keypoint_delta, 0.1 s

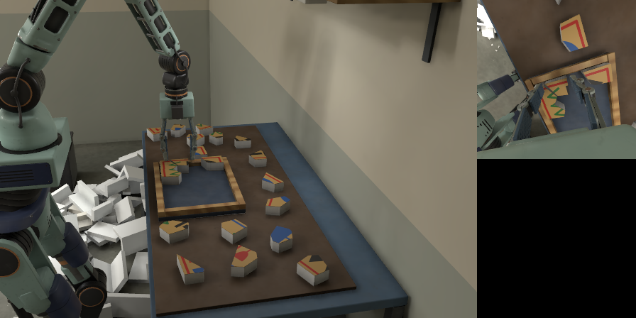R -171 606 1269, 0 100 0, 99 0 15, 66. Base. Camera 683, 1 44 90, 100 -1 0

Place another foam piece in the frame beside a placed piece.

R501491503500500501500500499 B500500500
